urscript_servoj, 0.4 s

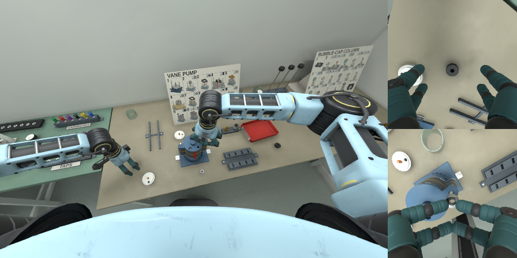R joints 80 29 -94 112 -101 85 12, 381 -46 951, 0 0 -100, -31 -95 0, 8, tips 19 -12 109, 19 12 108, -19 6 108, -19 -6 108. L joints 84 79 -122 126 -115 61 95, 321 308 849, 0 0 -100, 75 66 0, 89, tips 18 53 131, 19 -52 131, -19 -52 131, -19 52 132. Torso joints 761. Base. Head 0 57. Camera 123 2 1448, 54 0 -84, 0 -100 0
servoj([1.3986, 0.5113, -1.6440, 1.9602, -1.7701, 1.4840, 0.2036]) # right
rq_move(236) # right
set_thumb([0.019, -0.012, 0.109]) # right
set_index([0.019, 0.012, 0.108]) # right
set_middle([-0.019, 0.006, 0.108]) # right
set_ring([-0.019, -0.006, 0.108]) # right
servoj([1.4661, 1.3875, -2.1214, 2.1986, -2.0133, 1.0642, 1.6551]) # left
rq_move(52) # left
set_thumb([0.018, 0.053, 0.131]) # left
set_index([0.019, -0.052, 0.131]) # left
set_middle([-0.019, -0.052, 0.131]) # left
set_ring([-0.019, 0.052, 0.132]) # left
set_torso([0.761])
set_base([0.000, 0.000, 0.0000])
set_head([-0.0013, 0.9953])

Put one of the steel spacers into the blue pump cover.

servoj([1.3963, 0.5040, -1.6430, 1.9563, -1.7733, 1.4796, 0.2073]) # right
rq_move(255) # right
set_thumb([0.019, -0.009, 0.107]) # right
set_index([0.019, 0.007, 0.105]) # right
set_middle([-0.019, 0.004, 0.106]) # right
set_ring([-0.019, -0.004, 0.106]) # right
servoj([1.4660, 1.3878, -2.1214, 2.1983, -2.0126, 1.0634, 1.6542]) # left
set_index([0.019, -0.053, 0.131]) # left
set_ring([-0.019, 0.052, 0.131]) # left
set_base([0.000, 0.000, 0.0001])
set_head([-0.0026, 0.9959])
